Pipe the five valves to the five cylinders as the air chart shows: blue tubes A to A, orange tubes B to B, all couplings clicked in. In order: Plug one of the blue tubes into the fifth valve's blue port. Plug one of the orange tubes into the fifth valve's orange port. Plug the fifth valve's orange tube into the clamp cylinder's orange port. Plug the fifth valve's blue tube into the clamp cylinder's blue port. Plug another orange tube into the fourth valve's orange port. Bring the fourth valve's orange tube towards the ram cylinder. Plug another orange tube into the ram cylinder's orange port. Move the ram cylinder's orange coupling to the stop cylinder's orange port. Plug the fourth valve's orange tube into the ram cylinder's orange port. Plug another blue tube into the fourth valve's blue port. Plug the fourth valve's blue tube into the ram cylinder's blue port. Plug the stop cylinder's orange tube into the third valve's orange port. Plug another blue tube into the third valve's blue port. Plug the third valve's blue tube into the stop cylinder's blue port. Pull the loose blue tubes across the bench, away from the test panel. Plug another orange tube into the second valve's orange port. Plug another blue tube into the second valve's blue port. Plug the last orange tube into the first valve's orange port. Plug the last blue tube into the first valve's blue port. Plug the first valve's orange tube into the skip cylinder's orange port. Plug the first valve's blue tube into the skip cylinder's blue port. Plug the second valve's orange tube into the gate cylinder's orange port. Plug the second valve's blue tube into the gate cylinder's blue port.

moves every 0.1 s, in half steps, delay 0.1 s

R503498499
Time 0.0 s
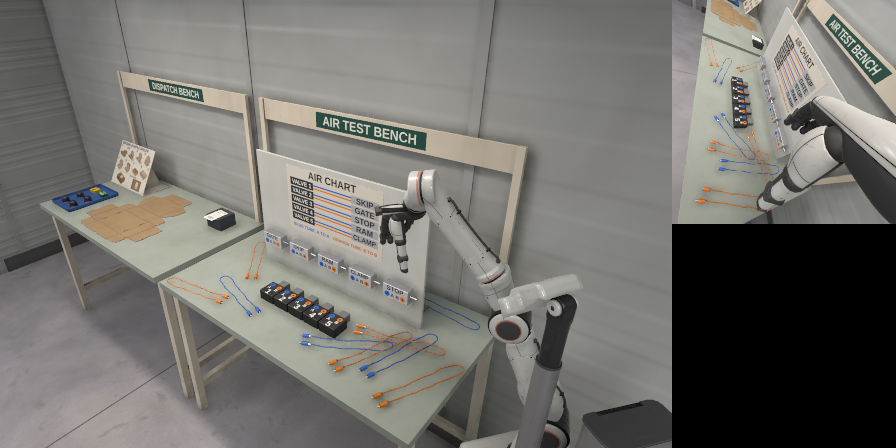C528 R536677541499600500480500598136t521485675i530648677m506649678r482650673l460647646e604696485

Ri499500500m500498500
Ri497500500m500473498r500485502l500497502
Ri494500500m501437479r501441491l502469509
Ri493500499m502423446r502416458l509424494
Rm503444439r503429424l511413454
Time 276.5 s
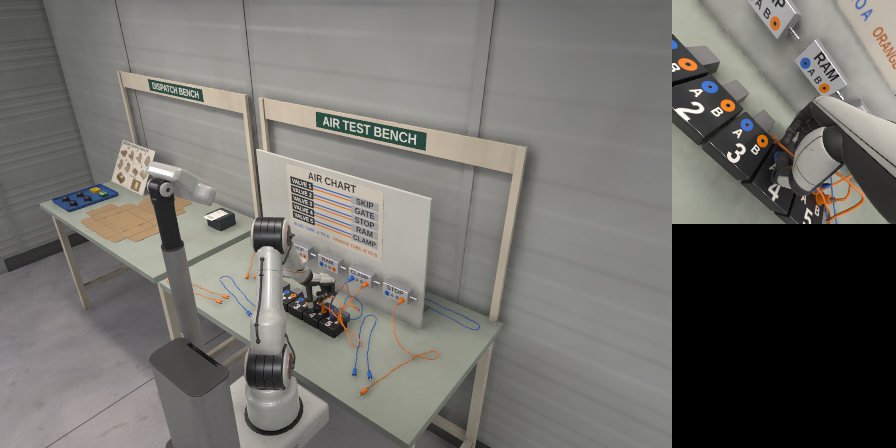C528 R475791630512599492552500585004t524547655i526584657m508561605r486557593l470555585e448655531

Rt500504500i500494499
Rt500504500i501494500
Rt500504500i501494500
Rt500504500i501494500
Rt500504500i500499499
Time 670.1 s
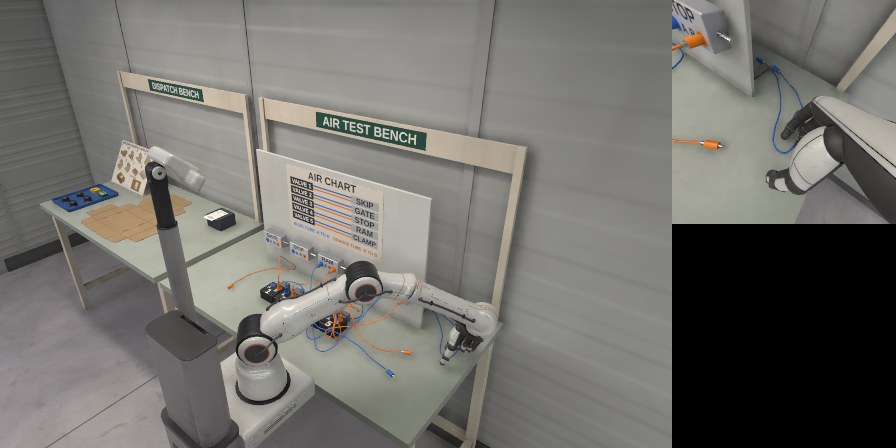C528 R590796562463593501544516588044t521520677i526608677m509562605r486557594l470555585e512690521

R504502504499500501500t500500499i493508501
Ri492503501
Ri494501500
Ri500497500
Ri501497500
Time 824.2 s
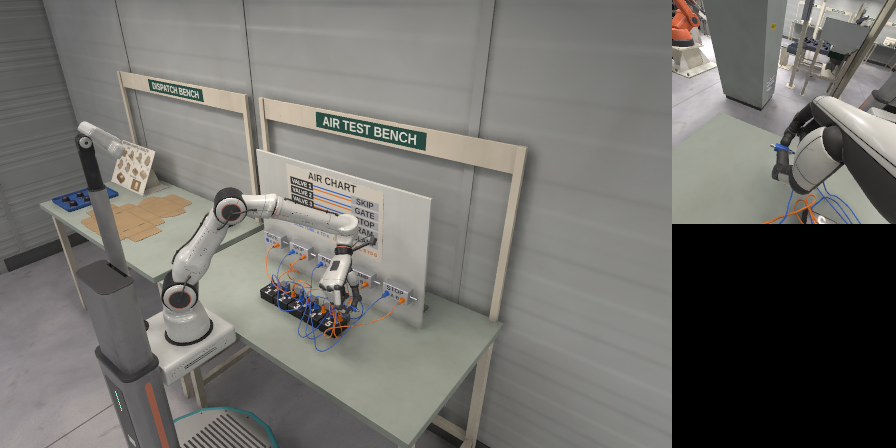C528 R503748568531592474439498421000t525551654i527579657m509564589r486561580l469560572e406658592

R431436554497484503500
R430436555497482503500
R431440556496480502500
R431444559496480502500
R430444561497480503500
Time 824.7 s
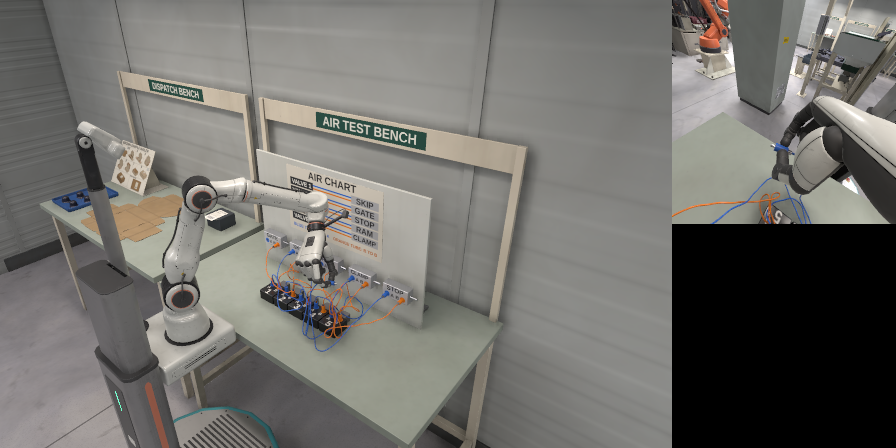C528 R485731583535591477454495411000t525551655i527578657m509564589r486561580l469560572e383647591

R429446562497480503500
R430450564497478503500
R430456566497476503500
R430460569496476502500
R429462574496476502500
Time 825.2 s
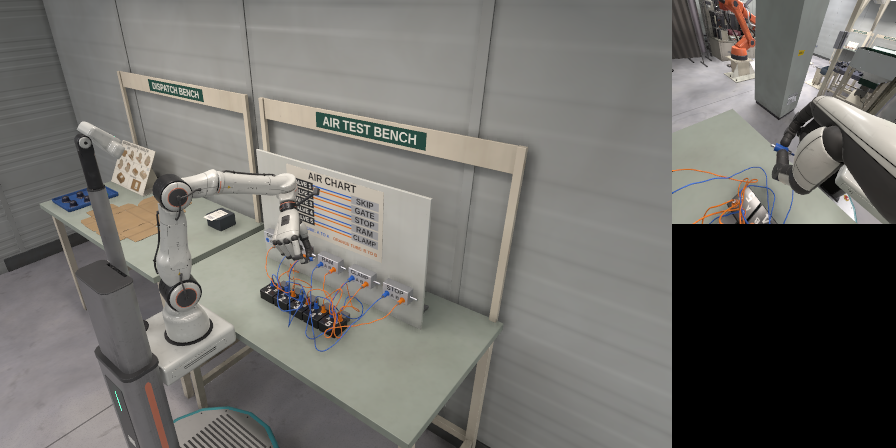C528 R466718600538591482474492404000t525551655i527579657m509564589r486561580l469560572e365644585

R432468573497476503500
R432476573497476503500
R431482578499474501500
R431488581499474501500
R431494583497474503500
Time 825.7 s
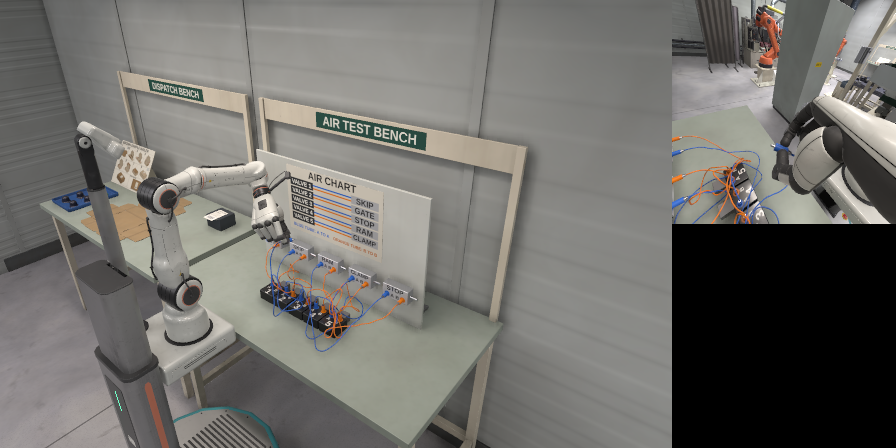C528 R447710620542590488497488401000t525551655i527578657m509564589r486561580l469560572e357643579

R435502582497474503500
R435512584497474503500
R438518584499474501500
R441526587500474503500
R444532584499474504500
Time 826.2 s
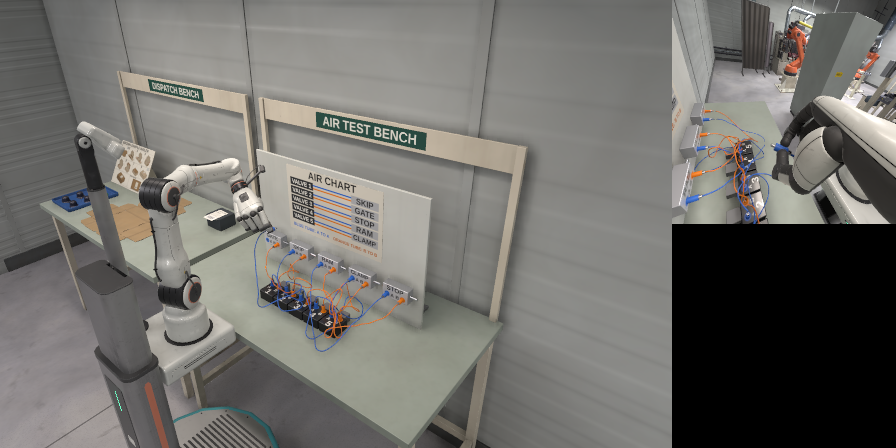C528 R430711643544590495520484403000t525551655i527578657m509564589r486561580l469560572e359643581

R447540584499474504500
R449544581500476503500
R452550581500478503500
R455554578500478503500
R458558578500478503500
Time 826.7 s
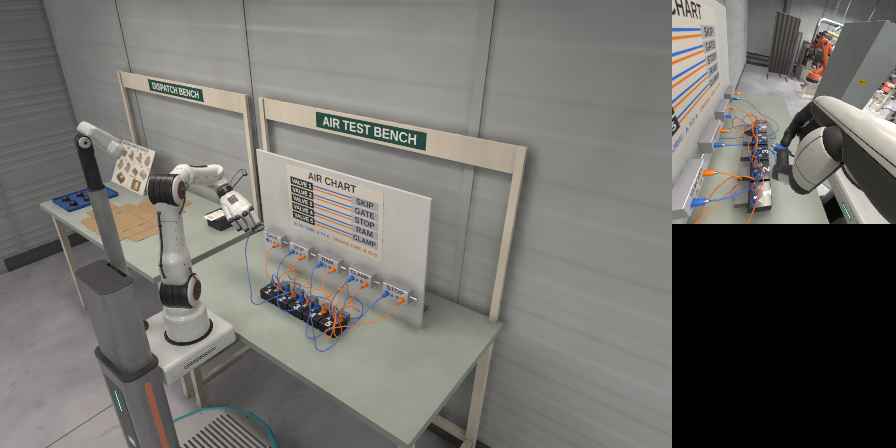C528 R416723665543590501541482410000t525551655i527579657m509564589r486561580l469560572e360644594

R459562576500480503500
R462564573500482503500
R466566571500480503500
R467570570500482503500
R470572567500482503500
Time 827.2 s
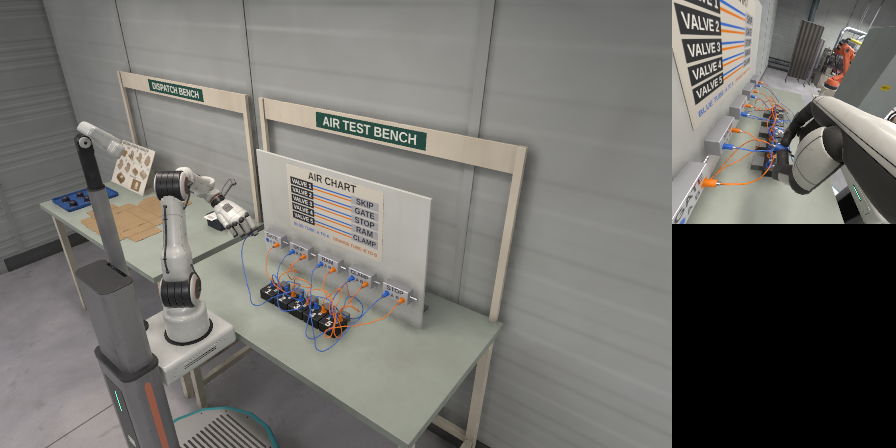C528 R405740686542590506555480419000t525551655i527578657m509564589r486561580l469560572e358649612

R473578567500482503500t504521489
R480578562501484501500
R486574555503488503500
R491566543503490503500
R497550530
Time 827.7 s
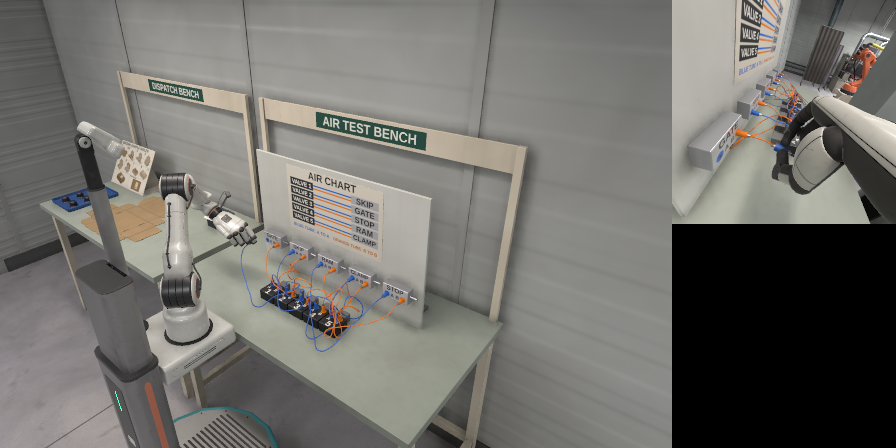C528 R399759702541591510565478427000t525551655i527578657m509564589r486561580l469560572e354658629

R500536518501496501500
R502520510
R503512503
Rt504519490i503482489r500501499
Rt503515492i502486492m500501499r500501498l500500499
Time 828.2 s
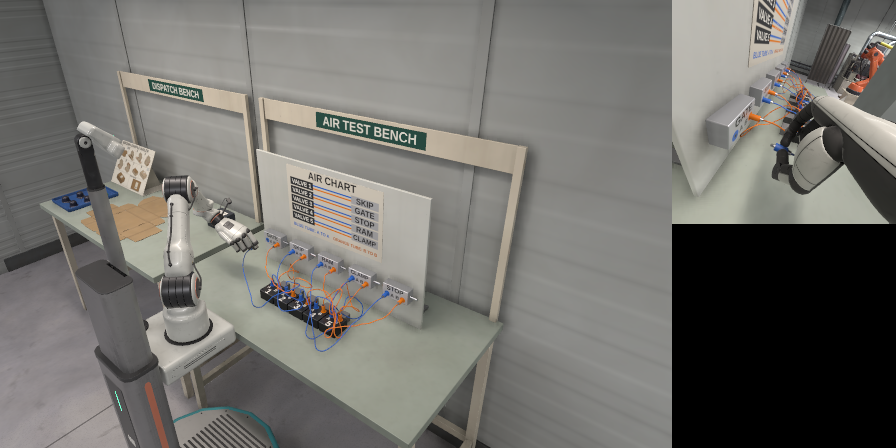C528 R399770709540591512567479429000t526551655i527579657m509564589r486561580l469560572e354663636

Rt503510495i502490495m500501498
Rt502509495i502492495m500501499
Rr499500500l501500500
Rm500499501
hold
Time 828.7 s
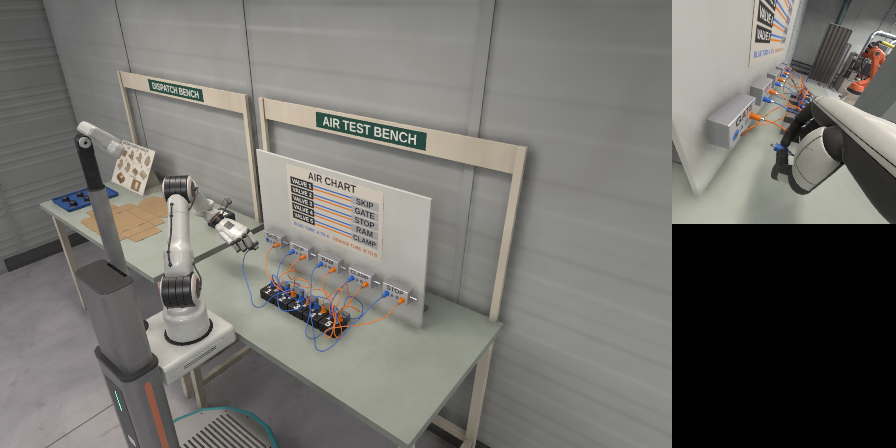C528 R399770709540591512568479429000t526551655i527579657m509565587r486562578l468560571e354663635

R501498496
hold
R503498497
hold
hold
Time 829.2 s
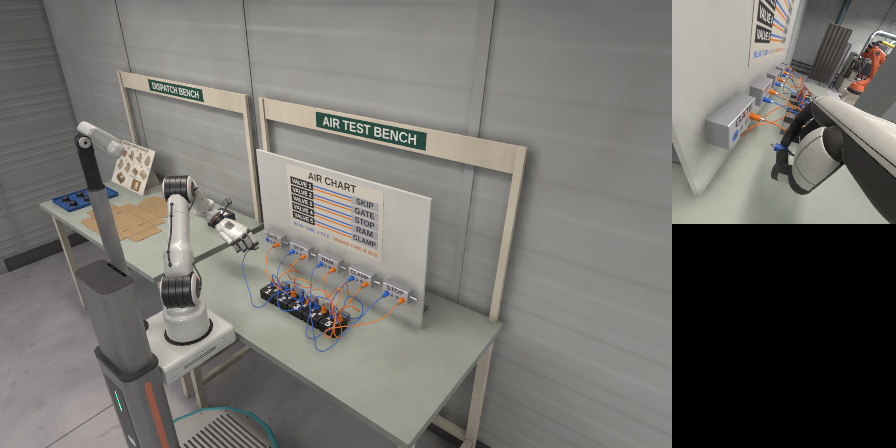C528 R399770709540591512568480429000t526551654i527579657m509564588r485562579l468560571e354663635

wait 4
R509498508497498503500
R518498519495494506500
R530498532493494507500
R536498540493494507500
R533498538496496504500
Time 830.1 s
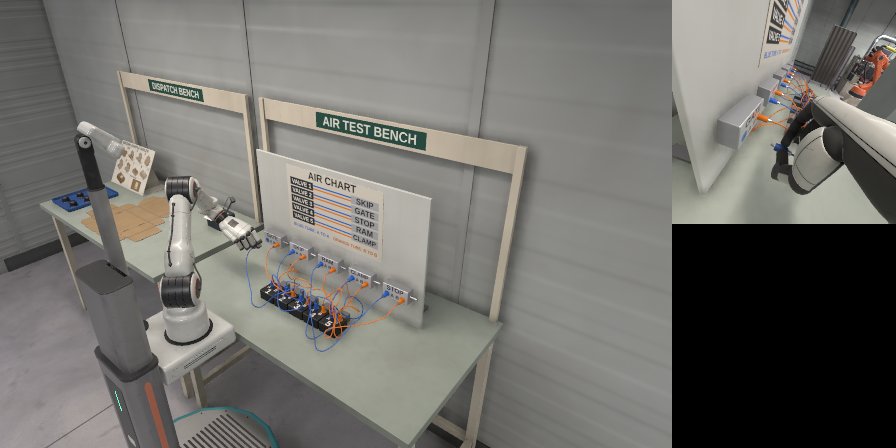C528 R403770713536593510570479432000t526551654i527579657m509564588r485562579l468560571e356665638

R527498530497496503500t501511495i501489495m500500501r500500501l501500501
R518498519t502514493i502487493
R511498512t502513494i502488494
R507498507t502511495i502490495m500501500r500500499
R507498507503500500500t501509496i501491496
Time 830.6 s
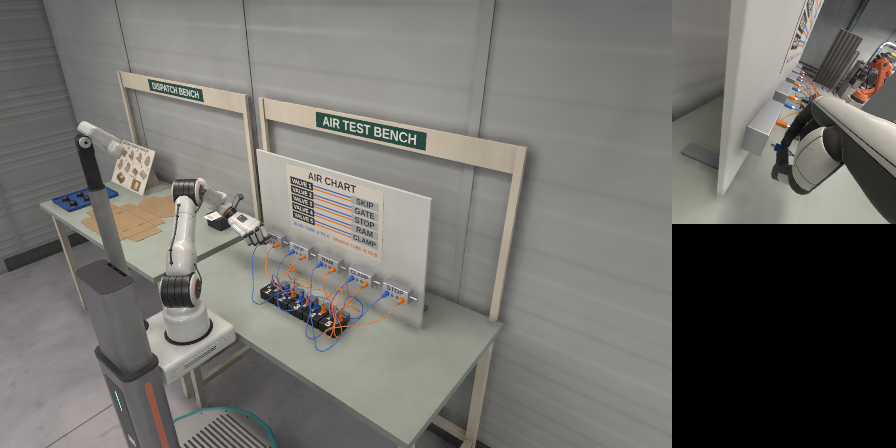C528 R409770720533594508573479434000t526551654i526579657m509564589r485561580l469560572e359669643

R507498504
R507498504i502491495
R506498502
R507498504t502512494i502489494m500499500
Rt502514493i502487493
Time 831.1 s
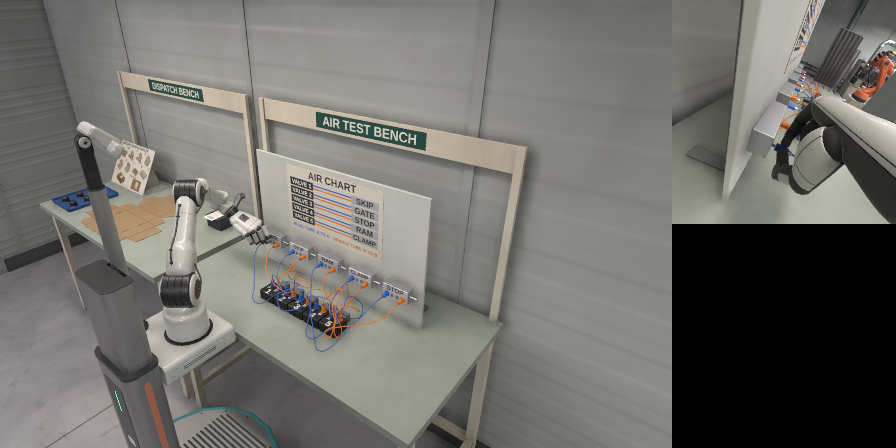C528 R410770722533594508573480434000t526551654i526579657m509565589r485561579l469560572e359670643

R506498502t503516492i503485491
Rt503518491i503483490
Rt503520490i504481489
Rt503520489i502479487
Ri497478485
